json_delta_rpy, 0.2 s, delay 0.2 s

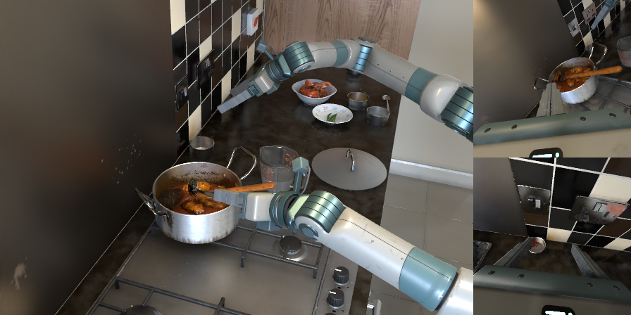R 534 -705 168, 55 -54 -64, -70 -71 0, 103. L 777 -234 217, 31 -88 -35, -90 -16 -40, 1. Camera 1140 540 881, -38 -74 -55, -90 44 2

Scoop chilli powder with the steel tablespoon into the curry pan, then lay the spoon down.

{"left": {"position": {"x": -35.3, "y": -14.0, "z": 10.7}, "rotation": {"roll": -3.5, "pitch": 14.2, "yaw": 3.3}}}
